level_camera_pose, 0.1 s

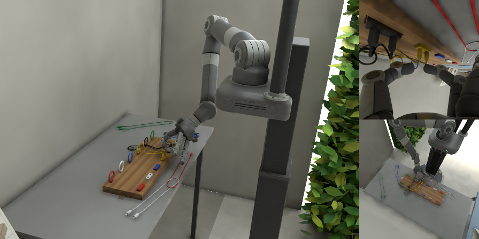R -26 773 1583, -70 62 -36, 46 0 -89, 18, tips 0 -22 158, 30 124 157, 0 19 160, -30 122 159. Base. Camera 851, 2 37 93, 100 -6 0
R494693646430562464546500411018t500500500i500500500m500500500r500500500 B500500500

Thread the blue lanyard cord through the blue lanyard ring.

R495691647430562464546500411019t500499500m500501500r500503498
